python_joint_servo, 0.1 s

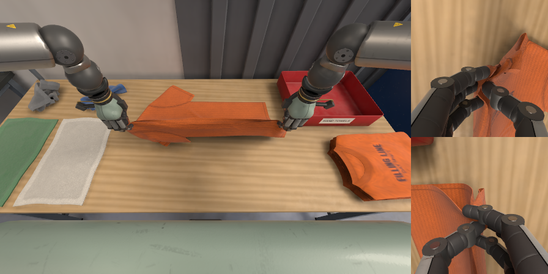R joints 118 52 -126 113 -69 6 -33, 503 -301 982, 7 0 -100, -100 -1 -7, 0, tips 0 -2 142, 23 -11 140, 0 13 150, -23 -4 143. L joints 119 52 -127 114 -68 6 -32, 497 302 981, 7 0 -100, 100 0 7, 3, tips 0 12 144, 23 4 144, 0 -8 148, -23 1 144. Torso joints 768. Base. Head 0 57. Camera 125 0 1481, 54 0 -84, 0 -100 0
right.servo_j([2.061, 0.906, -2.205, 1.973, -1.198, 0.113, -0.574])
right.gripper.move(0.000)
right.move_thumb(0.000, -0.002, 0.142)
right.move_index(0.023, -0.011, 0.140)
right.move_middle(0.000, 0.013, 0.150)
right.move_ring(-0.023, -0.004, 0.143)
left.servo_j([2.069, 0.916, -2.216, 1.989, -1.195, 0.113, -0.558])
left.gripper.move(0.003)
left.move_thumb(0.000, 0.012, 0.144)
left.move_index(0.023, 0.004, 0.144)
left.move_middle(0.000, -0.008, 0.148)
left.move_ring(-0.023, 0.001, 0.144)
torso.move(0.768)
base.move(0.000, 0.000, 0.000)
head.move(0.000, 1.000)

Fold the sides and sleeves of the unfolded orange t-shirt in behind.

right.servo_j([2.049, 0.955, -2.226, 2.062, -1.168, 0.026, -0.535])
right.move_thumb(0.000, 0.016, 0.129)
right.move_index(0.023, -0.010, 0.140)
right.move_middle(0.000, -0.012, 0.139)
right.move_ring(-0.023, -0.010, 0.140)
left.servo_j([2.055, 0.971, -2.232, 2.080, -1.165, 0.022, -0.528])
left.gripper.move(0.000)
left.move_thumb(0.000, -0.014, 0.129)
left.move_index(0.023, 0.014, 0.138)
left.move_middle(0.000, 0.010, 0.139)
left.move_ring(-0.023, 0.009, 0.140)
